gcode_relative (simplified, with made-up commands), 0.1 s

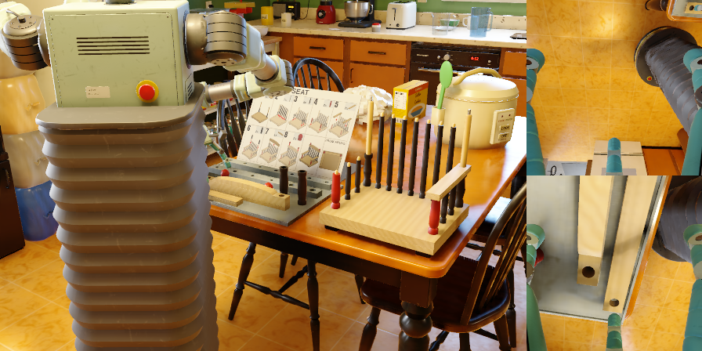R 412 -108 80, -7 -17 -98, -60 79 -9, 142, tips 0 -82 147, 71 41 147, -71 41 146. L 512 256 464, 0 0 -100, 0 -100 0, 142, tips 0 82 147, 71 -41 147, -71 -41 147. Base. Camera -1241 -329 712, 93 2 -36, 2 -100 -2

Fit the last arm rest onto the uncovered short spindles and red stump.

T1 G91 G1 X-0.3 Y-0.2 Z-0.9
